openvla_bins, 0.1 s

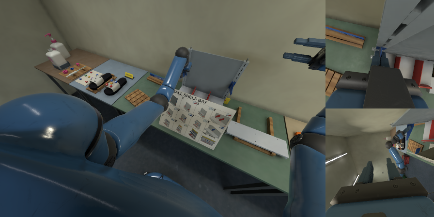R 478 -218 399, -82 -40 41, 10 60 79, 40. L 169 -277 832, 26 14 96, 88 37 -29, 7. Base. Camera 746, 0 -62 -79

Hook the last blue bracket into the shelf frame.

128 128 128 128 128 128 107 128 128 128 128 128 128 53 128 128 128
